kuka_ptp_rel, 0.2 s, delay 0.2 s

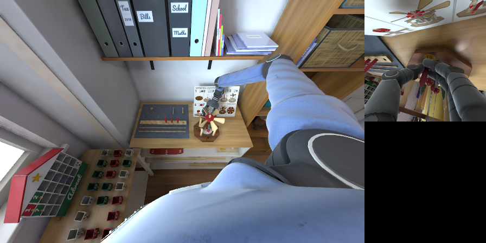R joints 78 50 -124 63 -53 44 -124, 696 -525 74, -25 50 -83, -66 -71 -22, 1, tips 0 -14 176, 15 3 175, -15 17 178. Torso joints 927. Base. Head -23 53. Camera 125 -39 974, 55 -23 -80, -39 -92 0

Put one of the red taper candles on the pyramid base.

GRIP(21.2)
SET_thumb({thumb_x 0.0, thumb_y -3.7, thumb_z 0.3})
SET_index({index_x 0.0, index_y 8.6, index_z 1.5})
SET_middle({middle_x 0.0, middle_y 2.8, middle_z 0.3})
